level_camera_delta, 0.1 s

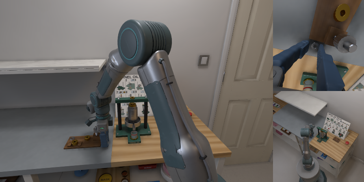R -166 502 616, 0 100 6, -10 -6 99, 29. Base. Camera 515, 0 35 94, 100 1 0

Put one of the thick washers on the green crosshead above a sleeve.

R502500482500500500500 B500500500
